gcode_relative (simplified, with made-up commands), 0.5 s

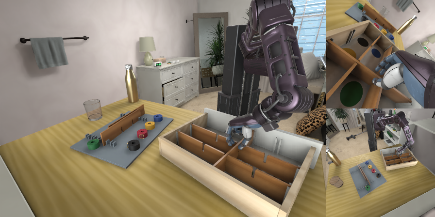R 325 -493 74, -5 -4 -100, -96 -27 6, 16, tips 13 25 104, 20 54 105, 5 54 105, -8 34 56, -18 33 50. Base. Camera 631 -861 391, -85 36 -39, 41 91 -7

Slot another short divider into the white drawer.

G91 G1 X-77.5 Y-43.6 Z54.0 A-5.2 B-0.3 C4.4 S4.0
M100 (thumb) 1.1 10.6 -3.2
M100 (index) -0.8 -6.7 -2.1
M100 (middle) 0.0 -6.7 -2.3
M100 (ring) 0.0 -0.1 -2.3
M100 (little) -0.2 0.0 -1.3
